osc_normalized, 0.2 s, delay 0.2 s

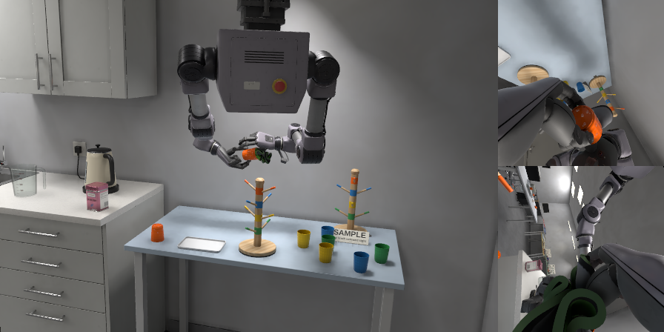R 508 -12 1192, 45 80 -40, -56 60 58, 58, tips 15 9 124, 24 82 125, 5 82 125, -11 40 66, -27 38 60. L 537 -24 1156, -20 -95 25, 21 21 96, 42, tips 13 -15 125, 23 -72 125, 5 -73 124, -12 -43 56, -28 -40 51. Base. Camera -1498 201 1568, 97 -11 -22, -11 -99 3

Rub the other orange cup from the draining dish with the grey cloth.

[0.087, -0.016, 0.024, 0.116, 0.471, -0.087, 0.17, 0.000, 0.006, 0.001, 0.000, 0.000, 0.000, 0.000, 0.000, 0.000, 0.000, 0.000, 0.000, 0.000, 0.000, 0.000, -0.002, 0.002, 0.000, -0.042, -0.164, 0.030, 0.42, 0.000, 0.000, 0.000, 0.000, 0.000, 0.000, 0.000, 0.000, 0.000, 0.000, 0.000, 0.000, 0.000, 0.000, 0.000, 0.000, 0.000, 0.000]
